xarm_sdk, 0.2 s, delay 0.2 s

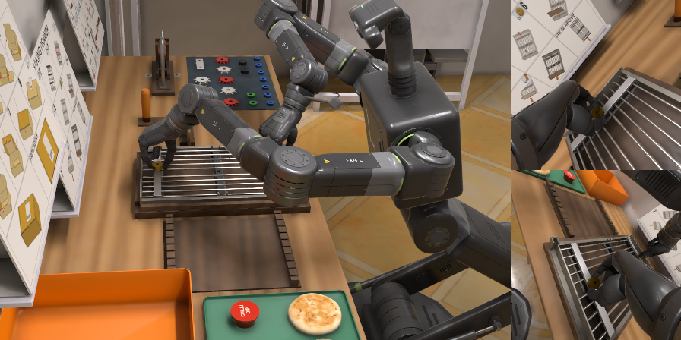R 370 1 883, 0 0 -100, 77 63 0, 10, tips 14 29 124, 16 65 125, 7 43 71, -10 40 63, -20 39 57. L 668 4 884, 0 1 -100, -95 30 0, 10, tips 17 -30 124, 15 -66 125, 7 -44 69, -10 -40 61, -21 -40 55. Base. Camera 639 1454 1803, -12 -83 -54, -99 11 5
right.set_servo_cartesian([369.7, 1.3, 883.0, -179.7, 0.0, 129.3])
right.set_gripper_position(90)
right.move_thumb(14.1, 28.8, 123.8)
right.move_index(15.6, 64.6, 125.1)
right.move_middle(6.6, 43.3, 71.2)
right.move_ring(-9.7, 39.9, 63.0)
right.move_little(-20.5, 38.8, 56.8)
left.set_servo_cartesian([668.4, 4.2, 884.5, 179.8, 0.3, -107.7])
left.set_gripper_position(90)
left.move_thumb(17.4, -29.5, 124.2)
left.move_index(15.2, -65.6, 125.1)
left.move_middle(6.6, -43.7, 69.0)
left.move_ring(-10.0, -39.9, 61.1)
left.move_little(-20.9, -39.8, 55.3)
base.move(0.0, 0.0, 0.0)

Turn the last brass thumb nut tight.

right.set_servo_cartesian([370.4, 2.0, 882.9, -179.8, 0.1, 85.2])
right.set_gripper_position(0)
right.move_thumb(16.3, 41.3, 120.7)
right.move_index(17.1, 52.3, 121.6)
right.move_middle(6.7, 43.4, 67.1)
right.move_ring(-9.6, 40.0, 59.4)
right.move_little(-20.5, 39.1, 53.4)
left.set_servo_cartesian([670.1, 5.4, 885.4, 179.9, 0.2, -151.7])
left.set_gripper_position(0)
left.move_thumb(16.0, -43.1, 120.1)
left.move_index(17.2, -51.4, 121.1)
left.move_middle(6.6, -43.7, 64.7)
left.move_ring(-10.0, -40.4, 57.8)
left.move_little(-21.1, -40.2, 53.0)
base.move(0.1, -0.1, 0.0)
